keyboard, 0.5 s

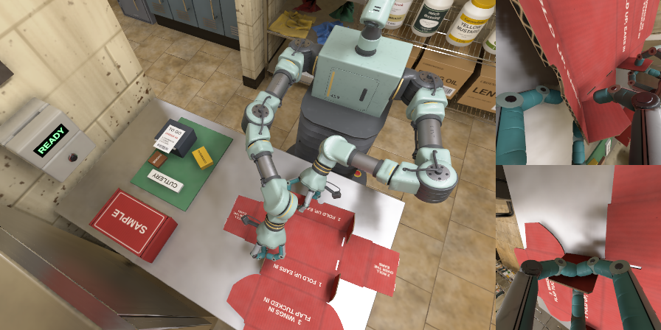R -9 940 179, -21 88 -42, 79 41 46, 0, tips 0 -8 131, 6 0 131, -9 5 133. L 112 949 356, -46 74 -49, -6 -57 -82, 48, tips 0 32 133, 27 -16 133, -28 -16 133. Base. Camera 985, -6 88 48, 100 7 0

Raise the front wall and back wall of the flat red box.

R> d8 r2 w17 q4 z11 L> a2 r9 s11 x1
